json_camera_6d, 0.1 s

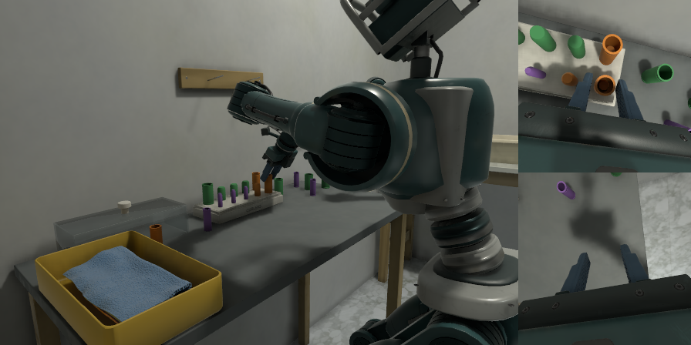R 349 -88 1216, -16 92 36, 69 -16 71, 47. L 32 13 1186, -39 74 55, 68 -16 71, 36. Base. Camera 345, -2 -98 -20
{"right": {"position": [0.349, -0.088, 1.216], "rotation": [-0.710, -0.356, 0.607, 0.686, -0.160, 0.709], "gripper": 0.047}, "left": {"position": [0.032, 0.013, 1.186], "rotation": [-0.616, -0.653, 0.441, 0.682, -0.162, 0.713], "gripper": 0.036}, "base": [0.000, 0.000, 0.000]}

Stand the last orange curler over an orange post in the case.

{"right": {"position": [0.349, -0.088, 1.216], "rotation": [-0.710, -0.356, 0.607, 0.686, -0.160, 0.709], "gripper": 0.047}, "left": {"position": [0.033, 0.005, 1.183], "rotation": [-0.616, -0.653, 0.441, 0.682, -0.162, 0.713], "gripper": 0.036}, "base": [0.000, 0.000, 0.000]}
